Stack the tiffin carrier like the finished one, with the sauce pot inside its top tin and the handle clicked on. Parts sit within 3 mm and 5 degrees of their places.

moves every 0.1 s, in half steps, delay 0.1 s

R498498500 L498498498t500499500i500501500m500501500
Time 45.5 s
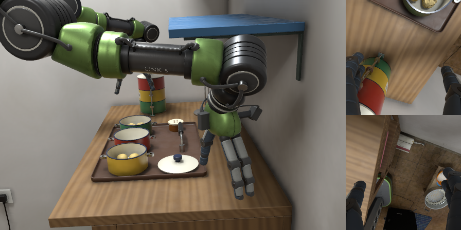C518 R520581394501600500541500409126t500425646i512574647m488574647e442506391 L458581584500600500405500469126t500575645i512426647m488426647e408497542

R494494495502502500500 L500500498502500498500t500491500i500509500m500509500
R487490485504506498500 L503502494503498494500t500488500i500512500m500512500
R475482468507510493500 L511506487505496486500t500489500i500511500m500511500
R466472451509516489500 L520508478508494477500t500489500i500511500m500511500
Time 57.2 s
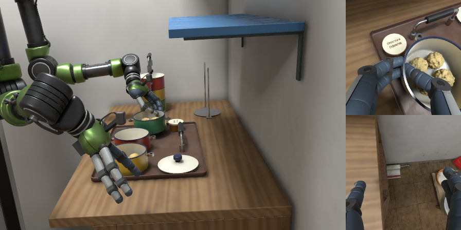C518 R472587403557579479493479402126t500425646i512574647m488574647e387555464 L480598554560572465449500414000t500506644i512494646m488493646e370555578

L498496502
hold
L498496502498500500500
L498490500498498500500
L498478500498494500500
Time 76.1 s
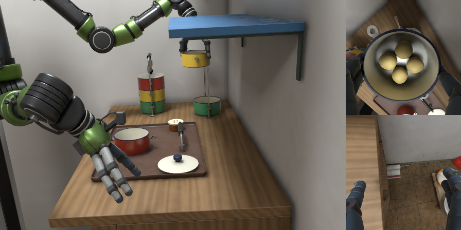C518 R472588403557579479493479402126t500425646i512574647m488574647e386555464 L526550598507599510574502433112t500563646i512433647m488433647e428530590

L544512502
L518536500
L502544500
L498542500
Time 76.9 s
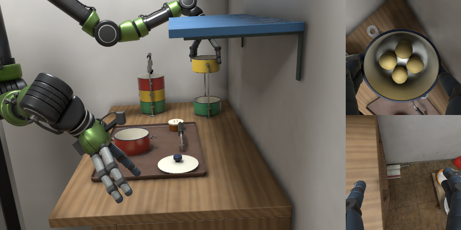C518 R472587403557579479493479402126t500425646i512574647m488574647e386555464 L534558599507599510574501433112t500563646i512433647m488433647e434524590

hold
hold
hold
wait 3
L498502500
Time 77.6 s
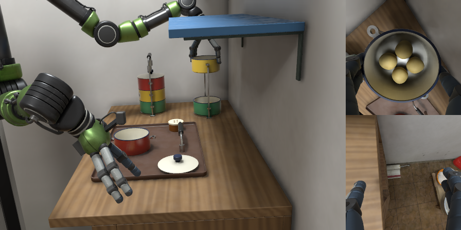C518 R472588403557579479493479402126t500425646i512574647m488574647e386555464 L534558599508599510574501433112t500563646i512433647m488433647e434525590

L500510502502498500500
L500518502
L498524500
L496534500
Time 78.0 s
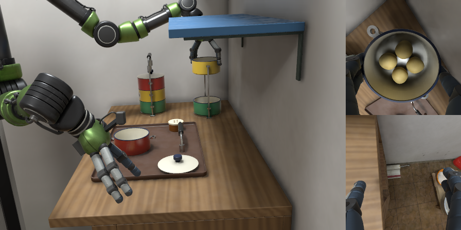C518 R472587403557579479493479402126t500425646i512574647m488574647e386555464 L534560599508599511575501434112t500563646i512433647m488433647e434525590

L496548500
L498570500
L498590500
L498600500
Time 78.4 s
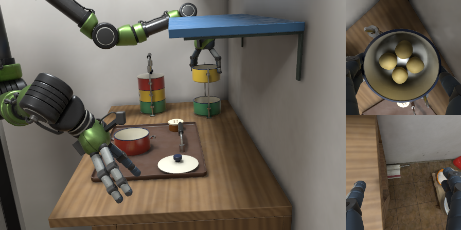C518 R472587403557579479493479402126t500425646i512574647m488574647e386555464 L534569599508599511575502434112t500563646i512433647m488433647e432527590

L496598500
L496580500
L496558500
L498536500
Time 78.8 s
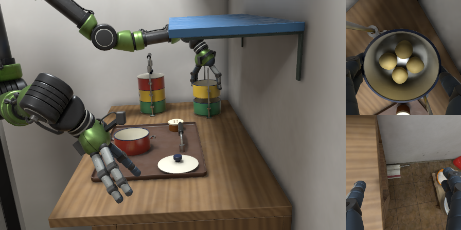C518 R472588403557579479493479402126t500425646i512574647m488574647e386555464 L534586599508599511575502434112t500563646i512433647m488433647e431528589

L498524500
L498512500
hold
hold
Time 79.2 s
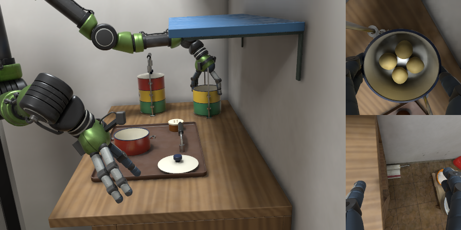C518 R472587403557579479493479402126t500425646i512574647m488574647e386555464 L534590599508599511575501434112t500563646i512433647m488433647e431528589

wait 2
Lt500476502i500523503m500523503
Lt500501500i500500501m500500501
Lt500501500i500498500m500498500
Lt500502500i500497500m500497500
Lt500502500i500497500m500497500
Lt500508500i500496500m500496500
Lt500508500
Lt500506500m500499500
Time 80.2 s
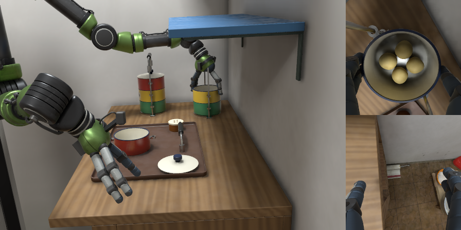C518 R472588403557579479493479402126t500425646i512574647m488574647e386555464 L534590599508599511575501434123t500568645i512428647m488428647e431528589

Li500501500m500501500
hold
L498492500
L498480500
L494462503t500491500i500508500m500508500
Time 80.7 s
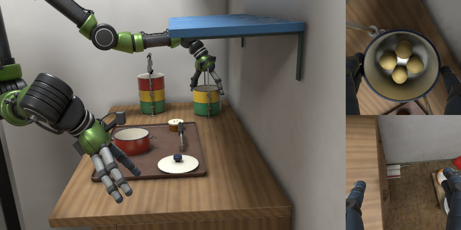C518 R472588403557579479493479402126t500425646i512574647m488574647e386555464 L534590599508599511575501434126t500574645i512427647m488428647e431528589

L488446505500504498500t500487500i500512500m500512500
L471444513500508496500t500488500i500512500m500512500
L444452521499516494500t500488500i500511500m500496500
L415468515501524492500t500488500i500511500m500492500
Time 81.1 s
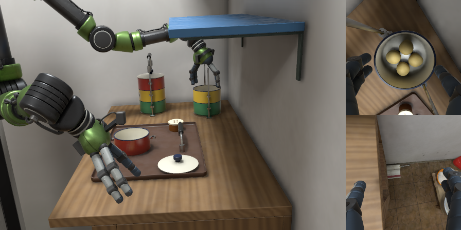C518 R472588403557579479493479402126t500425646i512574647m488574647e386555464 L530581601511599511572500431104t500560645i512441647m488438647e427532590

L394478499501532488500t500488500i500511500
L387486474501538486500t500488500i500511500
L391494447503540486500t500488500i500511500
L405500426503542486500t500488500i500512500
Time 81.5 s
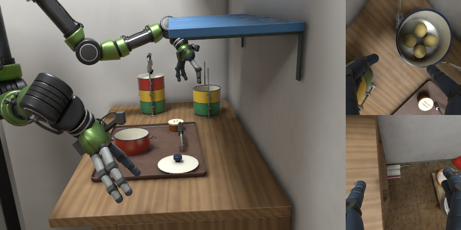C518 R472587403557579479493479402126t500425646i512574647m488574647e386555464 L515578599519598509559496419089t500548645i512452647m488431647e414541589

L418506413503544484500t500488500i500512500
L430510408501544484500t500488500i500512500
L436514409501544484500t500488500i500512500
L440516409503544484500t500488500i500512500
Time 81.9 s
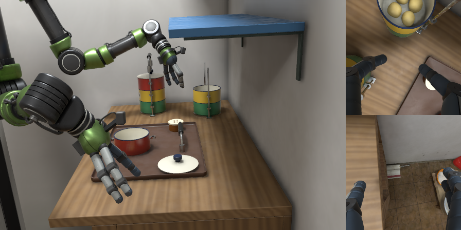C518 R472588403557579479493479402126t500425646i512574647m488574647e386555464 L501579584531595504536493407068t500533646i512466647m488431647e398549584

L444516408503544484500t500488500i500513500
L446516408501544484500t500488500i500513500
L446518408501544484500t500496499i500503499m500505501
L444520408501544484500t500484493i500512495m500519502
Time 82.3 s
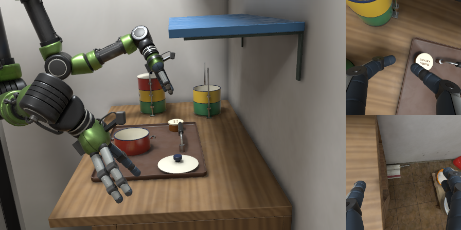C518 R472587403557579479493479402126t500425646i512574647m488574647e386555464 L492582568540592497510492401047t500519646i512480647m488431647e386553580

L444522406501544484500t500498500i500504500m500507500
L443522402501544484500t500499501i500503501m500509499
L441522399500544482500m500507498
L439524395500542482500i500500501m500509499
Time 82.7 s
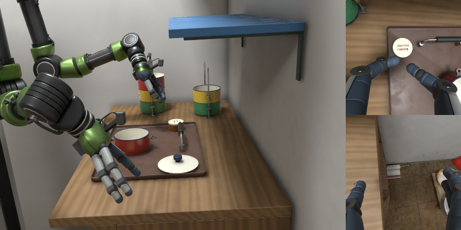C518 R472588403557579479493479402126t500425646i512574647m488574647e386555464 L483585551547587486483494402034t500515645i512485646m488443647e377555578

L435524393501542484500m500511500
L437522395501538486500m500512500
L442520405501532488500m500512500
L453520422501524490500m500512500
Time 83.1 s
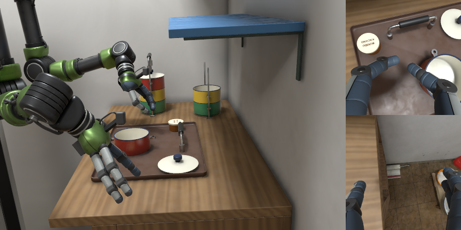C518 R472588403557579479493479402126t500425646i512574647m488574647e386555464 L472590531550583475458498409027t500516645i512485647m488458647e367555577

L465518443499518494500m500512500
L477514464500512496500m500512500
Lm500512500
Lm500512500
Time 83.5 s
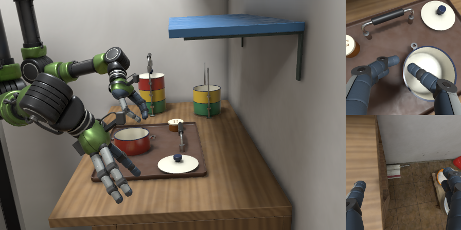C518 R472588403557579479493479402126t500425646i512574647m488574647e387555464 L467592523551581471450500413021t500516645i512485647m488470647e365555578

Lm500512500
Lt500492497i500507497m500506498
Lt500479490i500517493m500514494
L498500502t500501501i500500499m500502500
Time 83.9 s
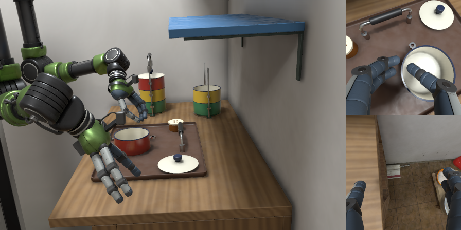C518 R472588403557579479493479402126t500425646i512574647m488574647e387555464 L467593522551581471450500413010t500512644i512488646m488482646e365555578

L498510502t500508503i500494502m500502502
L498524502
L496540502
L496550502
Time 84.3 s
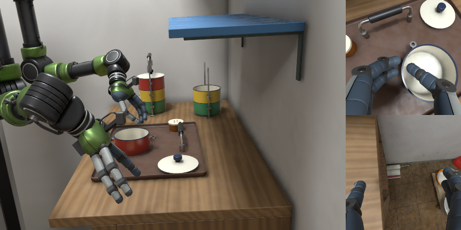C518 R472588403557579479493479402126t500425646i512574647m488574647e387555464 L467595523551581471450500413012t500515645i512486646m488485647e365555578

L496548502
L498540500
L498524500
hold
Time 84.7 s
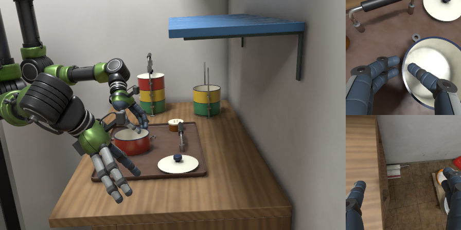C518 R472588403557579479493479402126t500425646i512574647m488574647e387555464 L467603523551581471450500413014t500516645i512485646m488485647e364555578

hold
Lt500497500i500504500m500505500
Lt500496500
Lt500496500i500505500m500506500
Lt500496500i500505500m500506499
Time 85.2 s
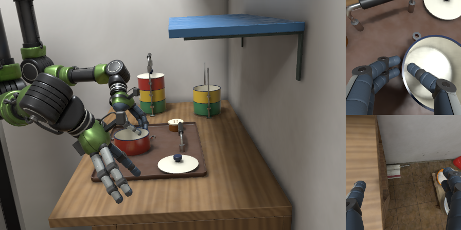C518 R472588403557579479493479402126t500425646i512574647m488574647e387555464 L467604523551581471450500413009t500514645i512487646m488488647e364555578

Lt500496500i500505500m500506500
Lt500496500i500505500m500501500
L498496500t500496500i500505500
L498484500t500493497i500505498m500507497
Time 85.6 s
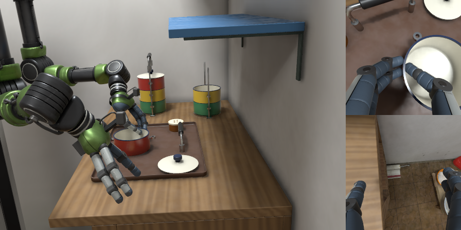C518 R472588403557579479493479402126t500425646i512574647m488574647e387555464 L467604523551581471450500413000t500510645i512492647m488493647e364555578

L498472502t500479487i500517490m500519490
L498462502t500467475i500527482m500529483
L498460502t500465473i500529481m500530481
L498470500i500527483m500531481
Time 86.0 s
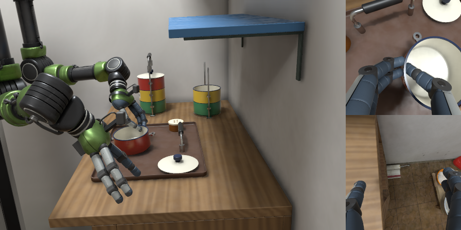C518 R472588403557579479493479402126t500425646i512574647m488574647e387555464 L467600523551581471450500413000t500508644i512495645m488494646e364555578

Lt500467475
hold
L498496502
hold
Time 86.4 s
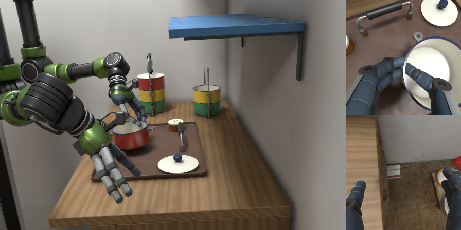C518 R472588403557579479493479402126t500425646i512574647m488574647e386555464 L467597522551581471450500413000t500507644i512495645m488494646e364555578

hold
L501488510498496500500
L506476520498492500500
L514458541498484500500
L521446560498476500500
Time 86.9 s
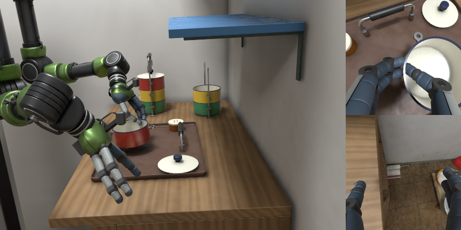C518 R472588403557579479493479402126t500425646i512574647m488574647e386555464 L467595524551581471452500412000t500507644i512495645m488494646e364555578

L529434580498466500500
L534426589498460502500
L536424591496456502500
L536426589496452502500
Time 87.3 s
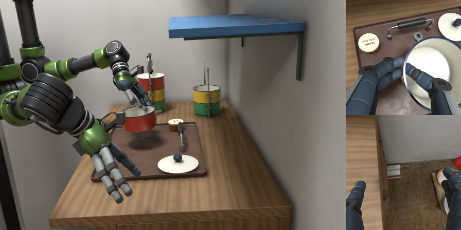C518 R472588403557579479493479402126t500425646i512574647m488574647e387555464 L472585536555581480467499405000t500507644i512495645m488494646e363555578

L536432587498452500500
L533434583498452500500
L531436582498452500500
L531438580496452500500
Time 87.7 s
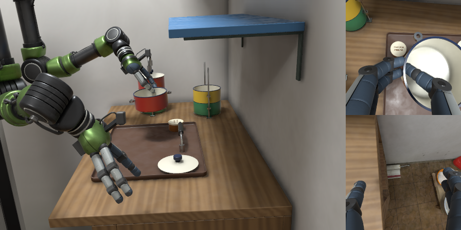C518 R472588403557579479493479402126t500425646i512574647m488574647e387555464 L479573551558581494495497400000t500507644i512495645m488494646e365555578

L531440580496452500500
L531442580498452500500
L531444580498452500500
L533446579498452500500
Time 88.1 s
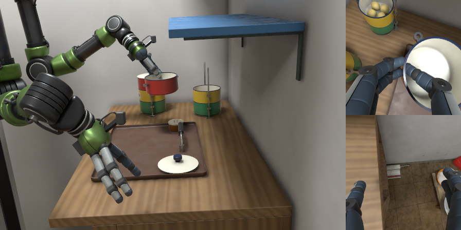C518 R472588403557579479493479402126t500425646i512574647m488574647e386555464 L484563565557582509523495403000t500507644i512495645m488494646e371555578

L537448579498452500500
L539450581498452500500
L545454584496452500500
L552458586496452500500
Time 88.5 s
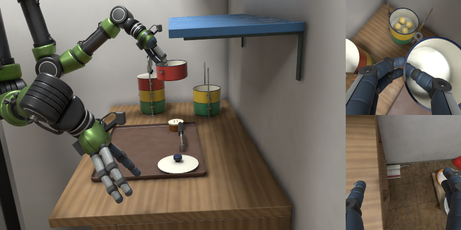C518 R472588403557579479493479402126t500425646i512574647m488574647e386555464 L491555579551582524550494413000t500507644i512495645m488494646e380554578

L564462587498452500500
L575468584498452500500
L589476579498454500500
L596486572498456500500
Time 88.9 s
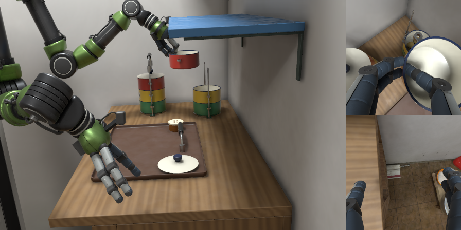C518 R472587403557579479493479402126t500425646i512574647m488574647e386555464 L503548596541584537575493434000t500507644i512495645m488494646e398549581

L591500556498464500500
L578512540498472500500
L550530522500484498500
L523544510
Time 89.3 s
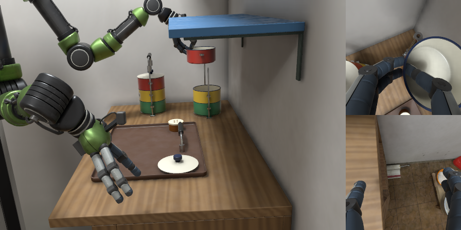C518 R472588403557579479493479402126t500425646i512574647m488574647e386555464 L517548605532584543586493450000t500507644i512495645m488494646e409544582

L504550502
L496544500
L496528498
hold
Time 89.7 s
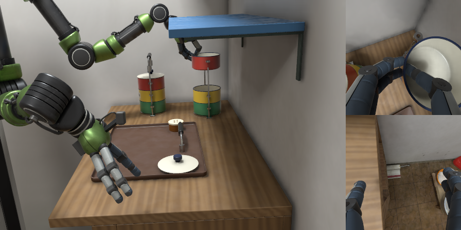C518 R472587403557579479493479402126t500425646i512574647m488574647e386555464 L520556607531584545588493453000t500507644i512495645m488494646e408545582

L498504500m500531480
hold
hold
hold
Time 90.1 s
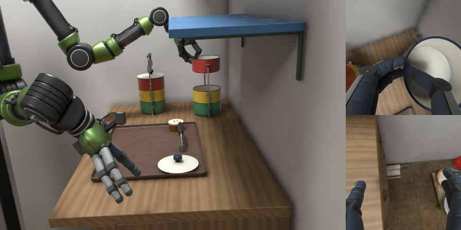C518 R472588403557579479493479402126t500425646i512574647m488574647e386555464 L520558607531584545588493452000t500507644i512495645m488494646e408545582

L498504500
L498510500
L498518502
L498520502
L498530502
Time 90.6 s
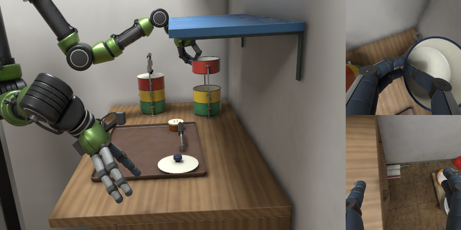C518 R472588403557579479493479402126t500425646i512574647m488574647e386555464 L520559607531584545588493452000t500507644i512495645m488494646e407545582

L498540500
L498558500
L498566500
L498562500
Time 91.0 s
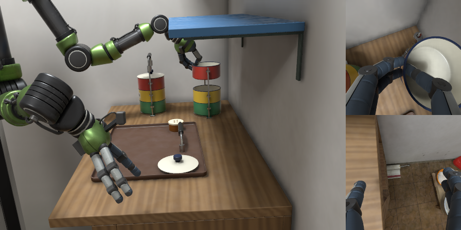C518 R472587403557579479493479402126t500425646i512574647m488574647e386555464 L520566607531584545588493452000t500507644i512495645m488494646e406546582

L498548500
L496534500
L496524500
L496512500
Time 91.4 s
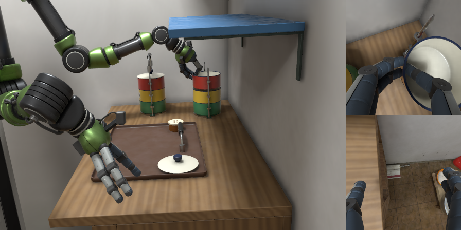C518 R472588403557579479493479402126t500425646i512574647m488574647e386555464 L521576607531584545588493452000t500507644i512495645m488494646e403547582

L498504500
hold
hold
L498500500500500500500t500482490i500514493m500517491
Lt500500501i500501500m500501500
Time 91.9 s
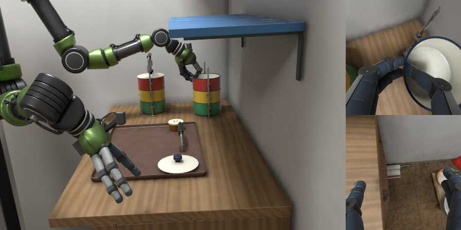C518 R472587403557579479493479402126t500425646i512574647m488574647e386555464 L520578607531584545588493452000t500507644i512495645m488494646e403548582

Lt500501500i500499500m500499500
Lt500502500i500497500m500497500
Lt500503499i500497500m500496500
Lt500503499i500496500
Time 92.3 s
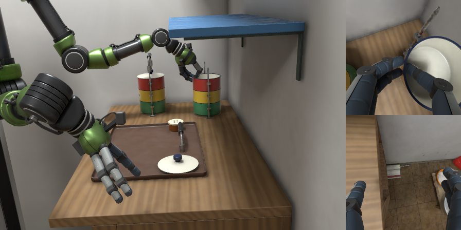C518 R472588403557579479493479402126t500425646i512574647m488574647e386555464 L520578607531584545588493452001t500510645i512493646m488491646e403547581

Lm500497500
Lt500502500i500496500m500497500
Lt500502501i500496500m500497500
hold
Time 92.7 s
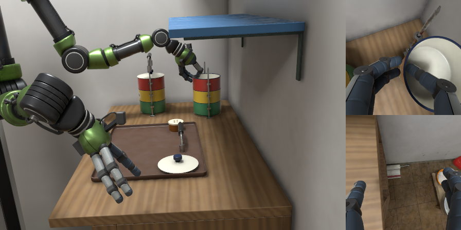C518 R472588403557579479493479402126t500425646i512574647m488574647e386555464 L520578607531584545588493452007t500513644i512489646m488488646e403548581

L498490502t500502501i500498501
L498478502m500499500
L496462496t500501501i500499501
L487450487498502502500
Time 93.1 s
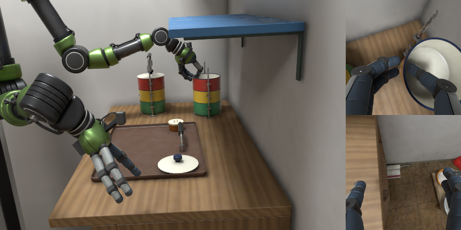C518 R472588403557579479493479402126t500425646i512574647m488574647e386555464 L520576607531584545588493452012t500515645i512486646m488486646e403547582

L473450468496504504500t500509500i500491500m500491500
L457460445493508509500t500517500i500483500m500483500
L443482421489512511500t500525500i500476500m500475500
L437504403485516515500t500520500i500480500m500480500
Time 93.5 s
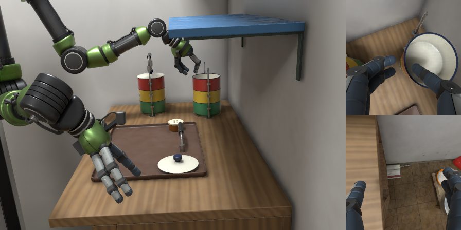C518 R472588403557579479493479402126t500425646i512574647m488574647e386555464 L516568600530586541586494450033t500526646i512476647m488476647e402548581

L441530395483518517500m500487500
L447552396482520520500
L455568399482522522500
L459576401480522522500
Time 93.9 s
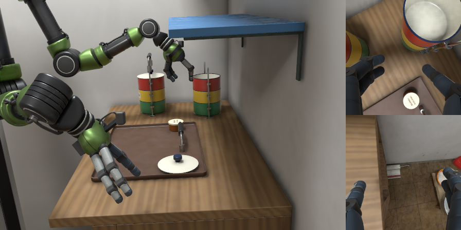C518 R472588403557579479493479402126t500425646i512574647m488574647e386555464 L506574582525592530581497441064t500542645i512460647m488460647e397550577

L465578399482522520500i500499500
L467576398482520520500
L473570400483520517500
L480562405485516515500
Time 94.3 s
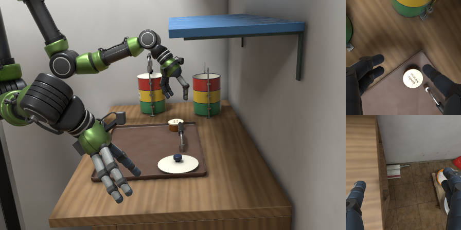C518 R472588403557579479493479402126t500425646i512574647m488574647e386555464 L500588564516597518573500431065t500542645i512459647m488459647e394551575

L487552423487512511500
L493542444491508507500
L495530468
hold
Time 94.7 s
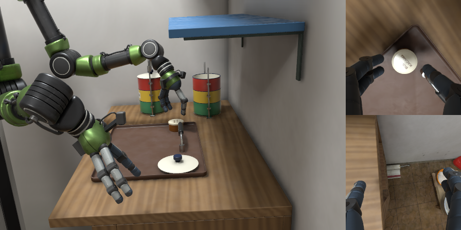C518 R472588403557579479493479402126t500425646i512574647m488574647e386555464 L498597551511599510568500426065t500542645i512459647m488459647e395550573

hold
L498500500
hold
hold
L498508502
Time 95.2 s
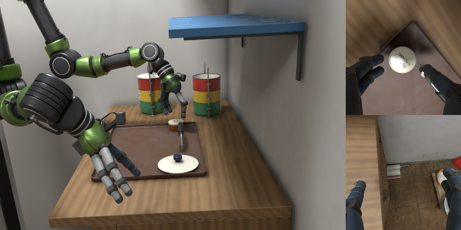C518 R472588403557579479493479402126t500425646i512574647m488574647e386555464 L498598550510599510567500426065t500542645i512459647m488459647e396550572

L498518502
L498532502
L498538502
L498538502
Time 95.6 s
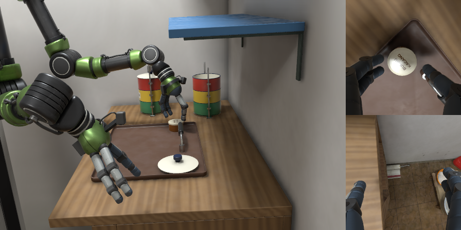C518 R472588403557579479493479402126t500425646i512574647m488574647e386555464 L498602550510599510567500426065t500542645i512459647m488459647e395550573

L498530502
L498518502
hold
hold
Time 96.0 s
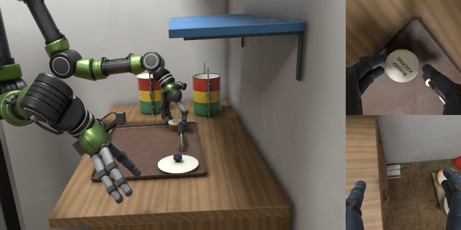C518 R472588403557579479493479402126t500425646i512574647m488574647e386555464 L498607550510599510567500426065t500542645i512459647m488459647e395550573

Lt500496500i500504500m500504500
Lt500495500i500505500m500505500
Lt500495500
Lt500495500i500505500m500505500
Lt500495500i500505500m500505500
Lt500495500i500505500m500505500
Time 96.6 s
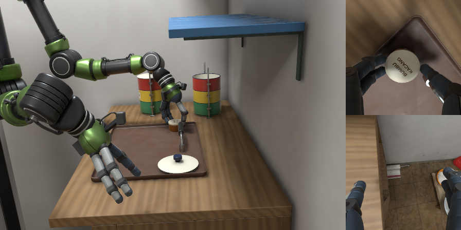C518 R472588403557579479493479402126t500425646i512574647m488574647e386555464 L498607550511599510567500426054t500536646i512465647m488465647e395550573

Lt500498500i500502500m500502500
Lt500493499i500505499m500505499
Lt500488497i500509498m500509498
Lt500486497i500510498m500510498
L498496500t500486497i500511498m500511498
L498484500
L498472500i500511498m500511498
L498462502
